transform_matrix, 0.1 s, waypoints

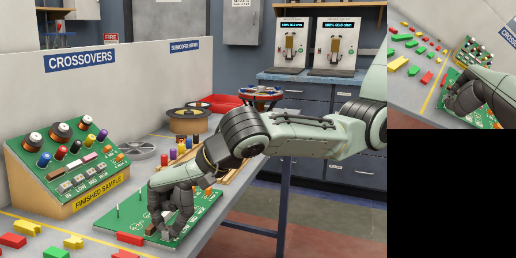R 227 627 887, 9 4 -99, 91 41 10, 0, tips 18 43 148, 21 70 149, 9 54 76, -13 52 68. Base. Camera -332 948 1279, 79 -54 -28, -56 -83 0
matrix: -0.414 0.905 0.092 0.227 0.910 0.412 0.042 0.627 0.000 0.101 -0.995 0.887; gripper: 0.000; thumb: 0.018 0.043 0.148; index: 0.021 0.070 0.149; middle: 0.009 0.054 0.076; ring: -0.013 0.052 0.068
base: 0.000 0.000 0.000

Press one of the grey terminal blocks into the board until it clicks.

matrix: -0.406 0.910 0.079 0.230 0.914 0.406 0.025 0.626 -0.009 0.082 -0.997 0.883; thumb: 0.025 0.082 0.129; index: 0.029 0.033 0.129; middle: 0.009 0.054 0.075; ring: -0.013 0.051 0.068
